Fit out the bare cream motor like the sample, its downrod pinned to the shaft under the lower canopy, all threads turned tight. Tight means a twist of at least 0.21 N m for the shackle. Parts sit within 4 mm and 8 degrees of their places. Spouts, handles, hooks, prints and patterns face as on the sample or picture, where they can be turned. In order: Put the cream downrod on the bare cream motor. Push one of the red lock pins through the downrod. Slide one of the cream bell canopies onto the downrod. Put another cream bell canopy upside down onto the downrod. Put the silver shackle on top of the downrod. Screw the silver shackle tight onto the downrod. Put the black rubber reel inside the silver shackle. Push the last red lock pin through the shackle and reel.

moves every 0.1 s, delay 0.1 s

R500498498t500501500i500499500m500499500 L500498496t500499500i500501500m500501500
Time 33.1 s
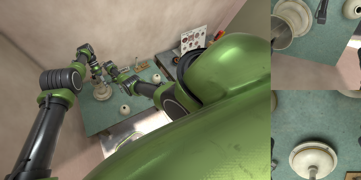C560 R460714380500600500441500581126t500425646i512574647m488574647e497628329 L436666368500600500559500419126t500575645i512426647m488426647e436578302

R502500500500498501500t500509500i500491500m500491500 L497500500502500500500t500491500i500509500m500509500
R504502503501496503500t500512500i500488500m500488500 L493501507506500500500t500488500i500512500m500512500e497529494
R509505507501492506500t500511500i500489500m500489500 L489504515510501500500t500489500i500511500m500511500e496534490
R513506510501489509500t500510499i500490499m500490499e513508500 L488506520514503501500t500489500i500511500m500511500e495532491
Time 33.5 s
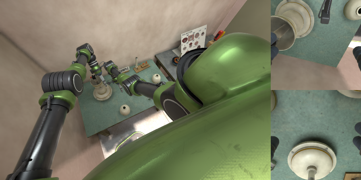C560 R460715381498600500439499579111t500435646i512563647m488563647e498628329 L435666370500600502559502419112t500565646i512436647m488436647e436581301

R518506512501485511500t500511500i500489500m500489500e518512498 L492511520517507502500t500489500i500511500m500511500e499539488
R522503512500483513500t500511500i500489500m500489500 L500515518518512502500t500489500i500511500m500511500
R526500511501481514500t500512500i500488500m500488500 L509522510517516503500t500489500i500511500m500511500
R529497508501479514500t500511500i500489500m500489500 L517528503515520504500t500489500i500511500m500511500
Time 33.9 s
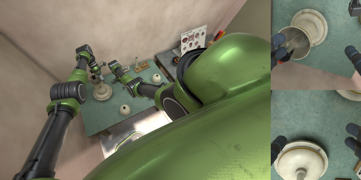C560 R466717386485599499427489567082t500449646i512549647m488549647e505633327 L433671378500598521551518416084t500551646i512450647m488450647e436597296

R531493504502478513500t500511500i500489500m500489500 L517534495513521506500t500489500i500511500m500511500
R531489500504478512500t500511500i500488500m500488500 L512538489512521508500t500489500i500511500m500511500
R530486496506477510500t500512500i500488500m500488500 L509540482512521509500t500489500i500512500m500512500
R529483491507477507500t500512500i500488500m500488500 L509538477512521511500t500488500i500512500m500512500
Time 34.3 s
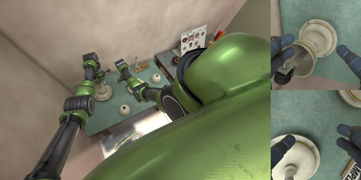C560 R474715387473596497417478551059t500461646i512537647m488537647e511639322 L437681377500595532532530410061t500539646i512462647m488462647e439609290

R526483488508476502500t500512500i500488500m500488500 L515533472512520512500t500495499i500504499m500504499
R524484486507476498500t500512500i500488500m500488500 L522526469511520512500t500484495i500512497m500512497
R521486485507476495500t500509497i500493498m500493498 L526519468511519511500t500495499i500504499m500504499
R519487484507476494500t500504500i500496500m500496500 L525513468510518510500t500486496i500511498m500511498
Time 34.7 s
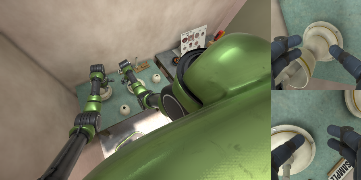C560 R482710384471596498408473527030t500476646i512523647m488523647e519646313 L441691370497590544509544410035t500526644i512473645m488473645e444628277

R518488484508477494500t500508497i500494498m500494498 L520508470510515508500t500505502i500498501m500498501
R518488484508479495500t500517494i500486496m500486496 L515504474508512507500
R516489485508482497500t500503499i500497499m500497499 L509502480506508505500
R514490486507485499500t500494503i500504502m500504502 L506500487504505503500i500497501m500497501
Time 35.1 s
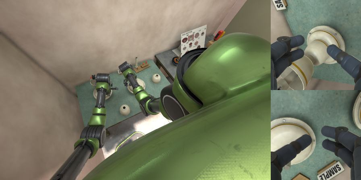C560 R487707380477597499403477502008t500488641i512514644m488514644e522649304 L447694362498585553491553415036t500527645i512474646m488474646e448640262

R511492489505489500500i500507503m500507503
hold
hold
hold
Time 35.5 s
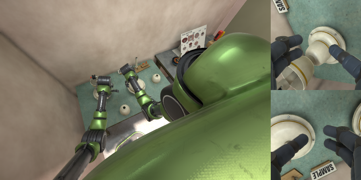C560 R490705377477597501403478490023t500480646i512519647m488519647e525652298 L448694360498583555487554417040t500529645i512472647m488472647e449643258

hold
hold
hold
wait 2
R499498498 L499498498
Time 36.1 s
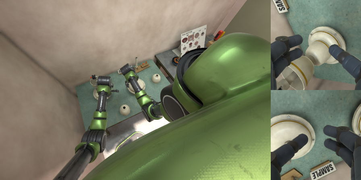C560 R491705377477597501403478489023t500479646i512520647m488520647e525652297 L448694360498583555487554417040t500529645i512472647m488472647e449643257

R499498497 L499498497
hold
hold
hold
hold
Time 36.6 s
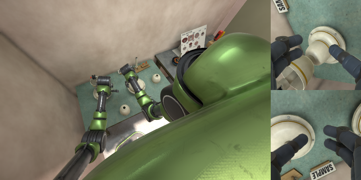C560 R490704376477597501403478489023t500479646i512520647m488520647e525652297 L448693360498583555487554417040t500529645i512472647m488472647e449643257

R500499499
B503495498
B508488496
B514478492
L502501503 B520470489
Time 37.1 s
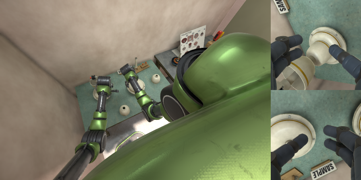C560 R491704378478597502403478489023t500479646i512520647m488520647e527652300 L449693361498583556487555417040t500529645i512472647m488472647e450643261

B525462486
B529455485
B532449482
B535445481
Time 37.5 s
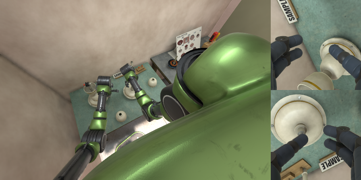C560 R491704377478597501403478489023t500479646i512520647m488520647e527652300 L448694360498583555487554417040t500529645i512472647m488472647e451643261

B537442479
B538439479
B539438478
B539439478
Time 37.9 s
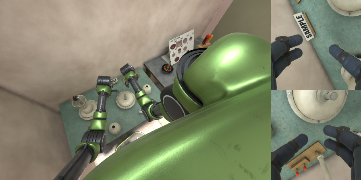C560 R491704377477597501403478489023t500479646i512520647m488520647e528652300 L449693360498583555487555417040t500529645i512472647m488472647e451643261

B538441479
B535444480
B533449482
B529454483
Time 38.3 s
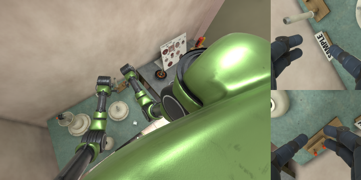C561 R490705376477597501403478489023t500479646i512520647m488520647e527652298 L448694359498584555487554417040t500529645i512472647m488472647e450643258

B525461486
B520468489
B516477492
B510485494
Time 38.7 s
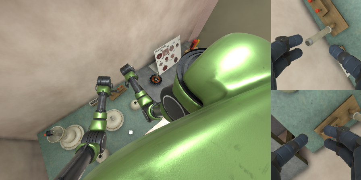C561 R490704375477597501403477489023t500479646i512520647m488520647e525652296 L448694359498584555487554417040t500529645i512472647m488472647e449643256

hold
hold
hold
hold
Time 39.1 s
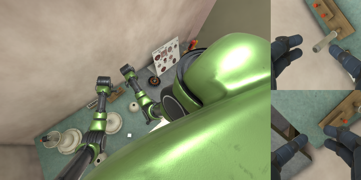C560 R490704376477597501403478489023t500479646i512520647m488520647e525652296 L448693359498583555487554417040t500529645i512472647m488472647e449643256

hold
hold
hold
hold
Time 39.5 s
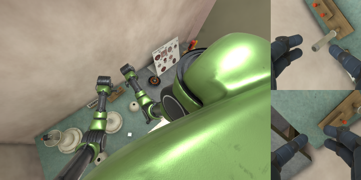C560 R491704377477597501403478489023t500479646i512520647m488520647e525652297 L448694360498583555487554417040t500529645i512472647m488472647e449643257

hold
hold
hold
hold
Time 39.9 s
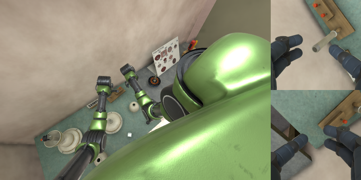C560 R490704376477597501403478489023t500479646i512520647m488520647e525652297 L448693359498583555487554417040t500529645i512472647m488472647e449643257

hold
R500500499 L500500499
R500503499e499504501 L500503499e500504501
R500510498e499511501 L500510498e500510501
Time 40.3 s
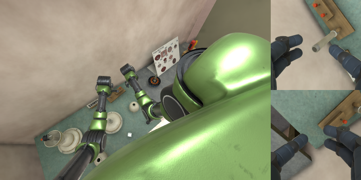C560 R490704376477597501403478489023t500479646i512520647m488520647e525652297 L448694360498583555487554417040t500529645i512472647m488472647e449643257

R500519498e499519501 L500519498e500519501
R500528498e499525501 L500528498e500525501
R500534499e499528501 L500534499e500528501
R500533499e499529501 L500533499e500529501
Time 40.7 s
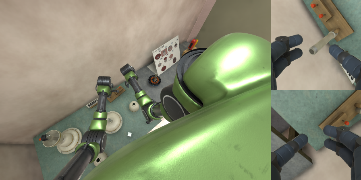C560 R490705376477597501403478489023t500479646i512520647m488520647e525652297 L448694360498583555487554417040t500529645i512472647m488472647e449643257

R500531499e499529501 L500531499e500529501
R500528498e499529501 L500528498e500529501
R500528498e499529501 L499528498e500529501
R499527498e499529501 L499528498e499529501
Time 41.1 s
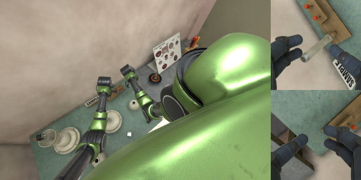C560 R491706376477597501403478489023t500479646i512520647m488520647e525653296 L448695360498583555487554417040t500529645i512472647m488472647e449644257

R499529499e499529501 L499529498e499529501
R499528499e499529502 L500528499e500529501
R500524499e499529502 L500524499e500529501
R500516499e499524501 L500517499e500523501
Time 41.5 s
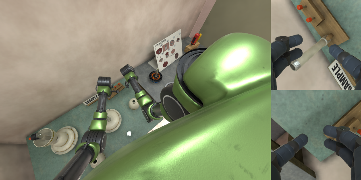C560 R490706376477597501403478489023t500479646i512520647m488520647e525652297 L448695360498583555487554417040t500529645i512472647m488472647e449643257

hold
hold
L500500498
hold
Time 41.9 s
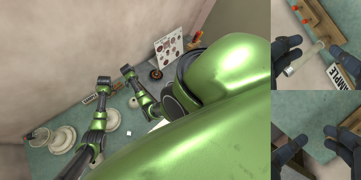C560 R490704376477597501403478489023t500479646i512520647m488520647e525652297 L448693360498583555487554417040t500529645i512472647m488472647e449643257

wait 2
L499500499500503502500
L499501500501507504500
L498502500501512506500
L498503501502515509500
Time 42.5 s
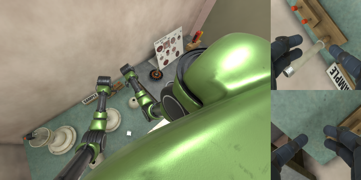C560 R490704376477597501403478489023t500479646i512520647m488520647e525652297 L448694360498583555484554418040t500529645i512472647m488472647e449643257

L498504501502518511500
L498505502502520513500
L497505502502522514500
L496505502503523514500
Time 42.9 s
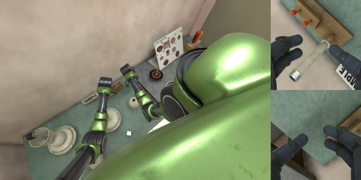C560 R490704376477597501403478489023t500479646i512520647m488520647e525652297 L448695361500582557462553424040t500529645i512472647m488472647e450644255

L495505502502523513500
L495505502502524512500
L494506501501524512500
L494506501501524513500
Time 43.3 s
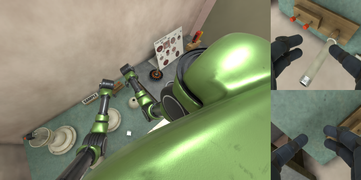C560 R490704376477597501403478489023t500479646i512520647m488520647e525652297 L446697362502581559440548436040t500529645i512472647m488472647e450645254

L496505502502523514500
L498503503502522514500
L501502504502522515500
L502501505502521516500
